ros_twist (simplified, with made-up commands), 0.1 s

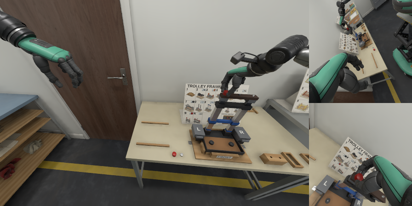R 549 -287 1121, 1 1 -100, 100 4 1, 15, tips 15 32 124, 24 62 125, 6 64 125, -10 42 56, -22 42 51. L 408 335 1211, 0 0 -100, -17 99 0, 38, tips 15 -20 125, 24 -73 125, 7 -74 126, -10 -40 66, -21 -39 60. Base. Head 5 35. Camera 116 8 1376, 78 7 -62, 9 -100 -1

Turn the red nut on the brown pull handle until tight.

right_twist: {linear: {x: -0.004, y: 0.001, z: 0.004}, angular: {x: 0.01, y: 0.03, z: -0.53}}
right_gripper: {position: 0.000}
right_thumb: {thumb_x: 0.000, thumb_y: 0.000, thumb_z: 0.000}
right_index: {index_x: 0.000, index_y: 0.000, index_z: 0.000}
right_middle: {middle_x: 0.000, middle_y: 0.000, middle_z: 0.000}
right_ring: {ring_x: 0.000, ring_y: 0.000, ring_z: 0.000}
right_little: {little_x: 0.000, little_y: 0.000, little_z: 0.000}
left_twist: {linear: {x: 0.000, y: 0.000, z: 0.000}, angular: {x: 0.00, y: 0.00, z: 0.00}}
left_gripper: {position: 0.038}
left_thumb: {thumb_x: 0.000, thumb_y: 0.000, thumb_z: 0.000}
left_index: {index_x: 0.000, index_y: 0.000, index_z: 0.000}
left_middle: {middle_x: 0.000, middle_y: 0.000, middle_z: 0.000}
left_ring: {ring_x: 0.000, ring_y: 0.000, ring_z: 0.000}
left_little: {little_x: 0.000, little_y: 0.000, little_z: 0.000}
cmd_vel: {linear: {x: 0.000, y: 0.000}, angular: {z: 0.00}}
head: {pan: 0.00, tilt: 0.00}
